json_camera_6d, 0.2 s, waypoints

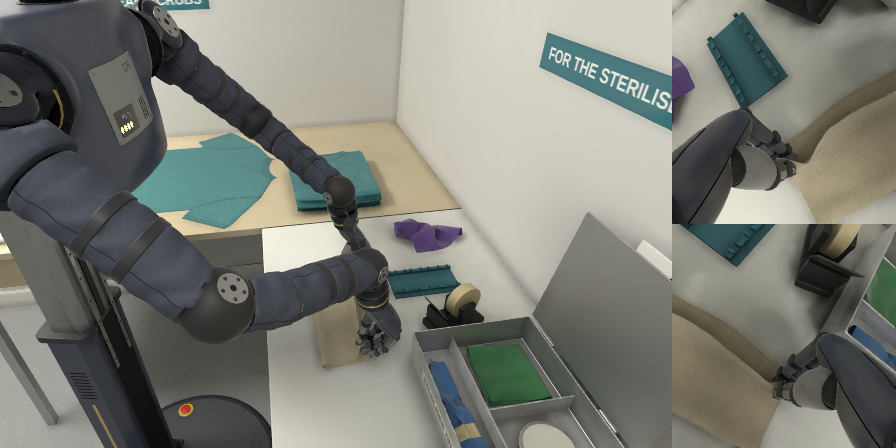R 57 242 929, -45 75 49, 88 27 40, 0, tips 14 42 126, 21 54 127, 4 52 126, -13 47 122, -28 49 109. L 22 127 1102, -42 83 38, -89 -30 -33, 0, tips 14 -41 125, 22 -52 126, 4 -51 126, -13 -47 121, -27 -49 109. Base. Camera 1611, -1 -83 -56
{"right": {"position": [0.057, 0.242, 0.929], "rotation": [-0.165, -0.610, 0.775, 0.878, 0.267, 0.397], "gripper": 0.000, "thumb": [0.014, 0.042, 0.126], "index": [0.021, 0.054, 0.127], "middle": [0.004, 0.052, 0.126], "ring": [-0.013, 0.047, 0.122], "little": [-0.028, 0.049, 0.109]}, "left": {"position": [0.022, 0.127, 1.102], "rotation": [0.161, 0.477, -0.864, -0.894, -0.301, -0.332], "gripper": 0.000, "thumb": [0.014, -0.041, 0.125], "index": [0.022, -0.052, 0.126], "middle": [0.004, -0.051, 0.126], "ring": [-0.013, -0.047, 0.121], "little": [-0.027, -0.049, 0.109]}, "base": [0.000, 0.000, 0.000]}

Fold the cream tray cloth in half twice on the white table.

{"right": {"position": [0.062, 0.246, 0.933], "rotation": [-0.159, -0.609, 0.777, 0.869, 0.287, 0.402], "gripper": 0.000, "thumb": [0.015, 0.057, 0.121], "index": [0.020, 0.044, 0.123], "middle": [0.005, 0.049, 0.125], "ring": [-0.013, 0.047, 0.122], "little": [-0.028, 0.049, 0.109]}, "left": {"position": [0.026, 0.130, 1.105], "rotation": [0.164, 0.476, -0.864, -0.881, -0.324, -0.346], "gripper": 0.000, "thumb": [0.016, -0.053, 0.121], "index": [0.021, -0.045, 0.123], "middle": [0.005, -0.047, 0.124], "ring": [-0.013, -0.047, 0.121], "little": [-0.027, -0.049, 0.109]}, "base": [0.000, 0.000, 0.000]}
